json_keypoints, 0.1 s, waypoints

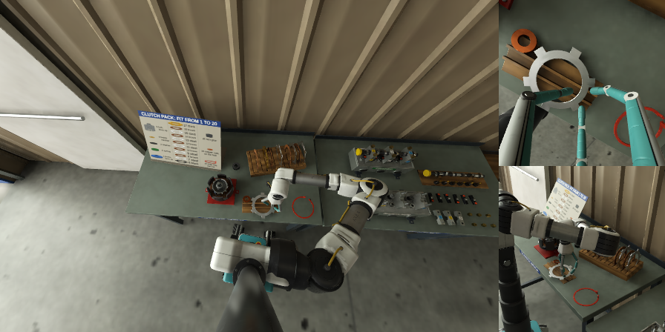R 313 -79 38, 0 0 -100, 21 -98 0, 40, tips 0 -27 200, 23 13 199, -23 13 200. Base. Camera 38 4 1116, 42 9 -91, 20 -98 0
{"arm": {"points": [312.7, -78.8, 158.1, 306.8, -49.6, 38.0, 319.4, -108.6, 38.2], "thumb": [0.0, -27.1, 199.6], "index": [22.9, 13.1, 199.4], "middle": [-22.8, 13.1, 199.9]}, "base": [0.0, 0.0, 0.000]}

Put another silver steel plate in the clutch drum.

{"arm": {"points": [306.4, -51.4, 161.2, 285.6, -7.0, 40.7, 328.1, -97.9, 41.8], "thumb": [0.0, -48.4, 199.6], "index": [42.2, 24.6, 199.4], "middle": [-42.1, 24.6, 199.9]}, "base": [0.1, 0.3, 0.000]}
